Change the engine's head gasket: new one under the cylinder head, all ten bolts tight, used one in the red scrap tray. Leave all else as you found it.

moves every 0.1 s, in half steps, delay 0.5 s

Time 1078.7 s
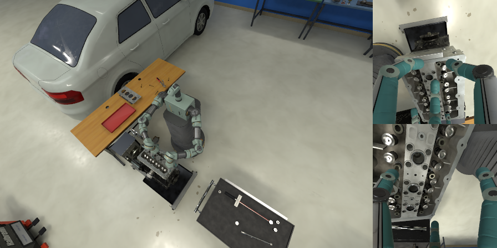C559 R390881391514599505575486565142t500420648i571541647m429541647e359828455 L427872349490598485475483405044t500530646i526485647m474485647e491843383

R470498523t500502501
R443496534
R439496536
R433496529t500497499
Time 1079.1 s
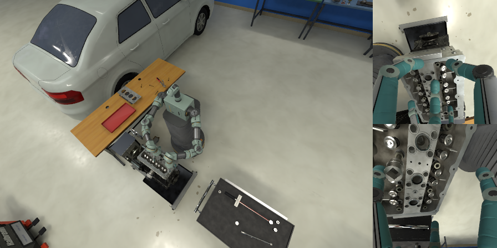C559 R401882385514599506575486564142t500415645i571541647m429541647e371828450 L427872348490598485475483405044t500530646i526485647m474485647e492843383

R428496520t500491497
R458498500t500483494
R504500481t500478492
R553500470t500495498
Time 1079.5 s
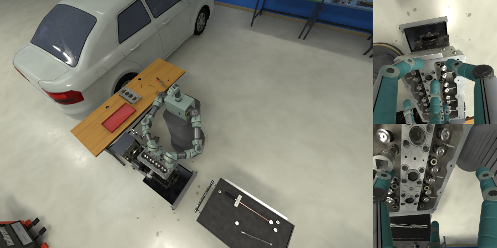C559 R399882388514599505574486565142t500421648i571541647m429541647e367828451 L427872348490598485475483405044t500530646i526485647m474485647e491843383

R565498469t500502501
R564496481t500505502
R562498496t500509504
R520498514t500509503
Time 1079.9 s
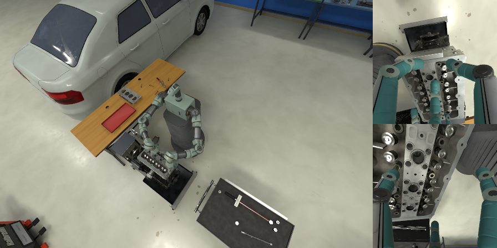C559 R390881391514599505575487565142t500421648i571541647m429541647e359829455 L427872349490598485475483405044t500530646i526485647m474485647e491843383

R472498525t500503501e471498509 L496496504
R441498534t500499500
R437496535t500498499
R433496529
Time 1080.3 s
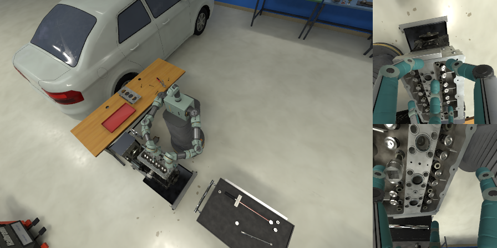C559 R400882385514599506575486564142t500415645i571541647m429541647e371828449 L427872348490598485475483405044t500530646i526485647m474485647e492843383

R425494518t500489496
R436496507t500481494
R462498498t500478493
Rt500496498
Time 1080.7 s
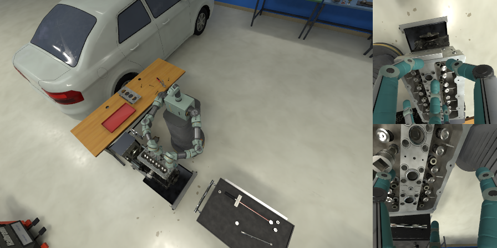C559 R399881388515599505574485566142t500425649i571541647m429541647e364828452 L427872348490598485476483405044t500530646i526485647m474485647e491843383

Rt500503501
hold
hold
hold
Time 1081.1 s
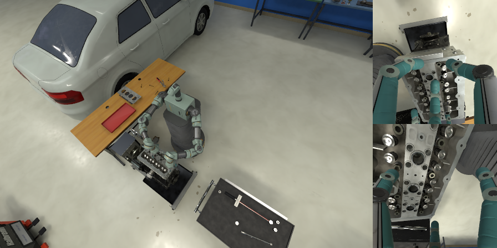C559 R389881392514599505575487565142t500420647i571541647m429541647e358828456 L427872349490598485475483405044t500530646i526485647m474485647e491843383

R495498507 L494496505
R495498507 L494496505
hold
L499496506
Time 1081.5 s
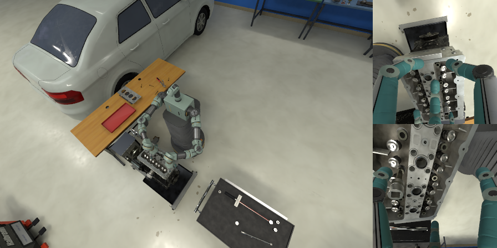C559 R389881391514599506575486564142t500417646i571541647m429541647e358828455 L427872348490598485475483405044t500530646i526485647m474485647e492843383

hold
hold
hold
R521498494
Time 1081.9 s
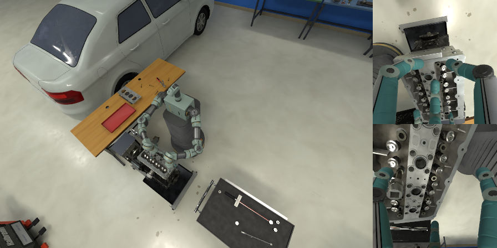C559 R388881391514599505575486564142t500418646i571541647m429541647e358828456 L426872348490598485475483405044t500530646i526485647m474485647e491843383

R545500485
R562498475
R562498473
R562498481
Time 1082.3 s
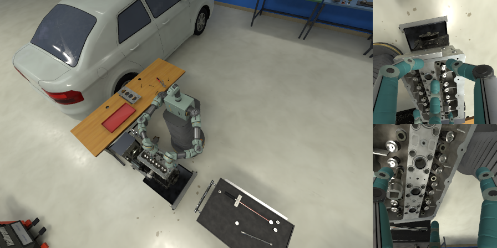C559 R388881392514599505575486564142t500418646i571541647m429541647e358828456 L426872349490598485475483405044t500530646i526485647m474485647e491843383

R562500494t500508504
R525500511t500512505
R479496526
R443496534t500501500
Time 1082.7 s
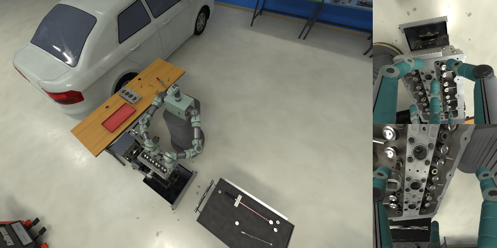C559 R394881388513599506576486564142t500413644i571541647m429541647e363828453 L426872349490598485475483405044t500530646i526485647m474485647e491843383

R437496537t500498499
R430498527t500494498
R431496515t500487496
R467498493t500482494
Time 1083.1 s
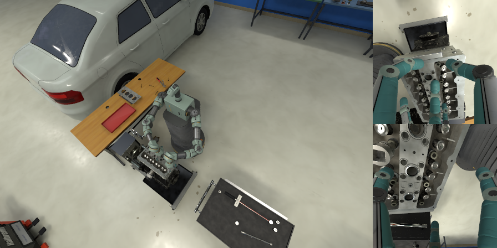C559 R401881387513599505575486564142t500420647i571541647m429541647e368828451 L427872348490598485476483405044t500530646i526485647m474485647e491843383

R520498482t500492497
R556498474t500501500
R564496473
R562498481
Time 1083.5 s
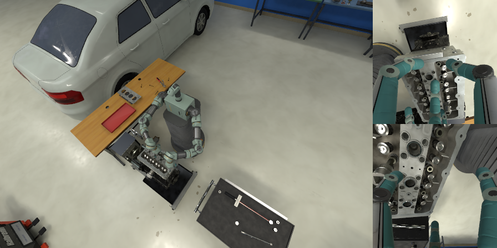C559 R391881392513599505575487565142t500422648i571541647m429541647e359828455 L427872349490598485476483405044t500530646i526485647m474485647e491843383

R562500494t500508504
R522500514t500511505
R474496525t500505502e469498513
R443496534t500501500e442496526
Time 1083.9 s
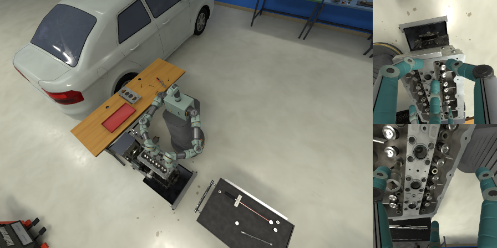C559 R395881387513599506576486563142t500411643i571541647m429541647e366828452 L426872348490598485475483405044t500530646i526485647m474485647e491843383

R439496536t500498499
R431496529t500494498
R429496515t500487496
R465498494t500482494
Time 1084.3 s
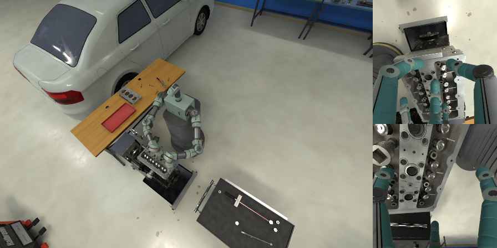C559 R401881387513599505575486564142t500420647i571541647m429541647e368828451 L427872349490598485475483405044t500530646i526485647m474485647e491843383

R520498480t500491497
R557496472t500500499
R564494473t500503501
R563496483t500505502
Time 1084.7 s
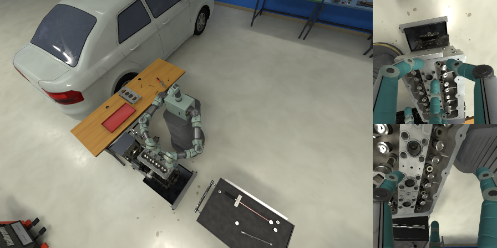C559 R394881392514599505574486565141t500429650i571541647m429541647e361827454 L427872349490598485476483405044t500530646i526485647m474485647e491843383

R560500496t500509504
R522500514t500512505
R474498525t500506502
R443496534t500501500
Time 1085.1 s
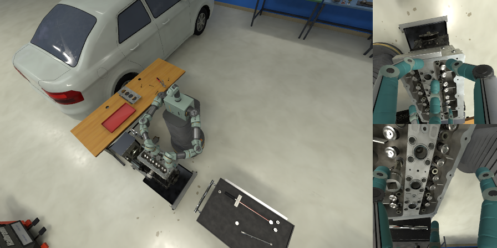C559 R395881387513599506576486564142t500410643i571541647m429541647e366827452 L426873348490598485475483405044t500530646i526485647m474485647e491843383

R439496535t500498500
R432496527t500493498
R431496515t500487496
R465498496t500481494
